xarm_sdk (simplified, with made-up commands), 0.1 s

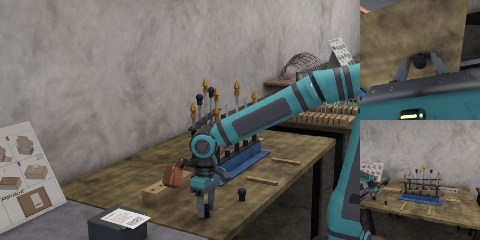R 395 191 785, 0 0 -100, -17 98 0, 54. Base. Camera -493 1232 1410, 67 -70 -23, -73 -68 -3
arm.set_servo_cartesian([395.3, 190.8, 784.9, -180.0, 0.1, -170.0])
arm.set_gripper_position(420)
base.move(0.0, 0.0, 0.0)

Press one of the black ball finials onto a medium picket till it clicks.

arm.set_servo_cartesian([395.3, 190.7, 784.9, -180.0, 0.0, -170.0])
arm.set_gripper_position(111)
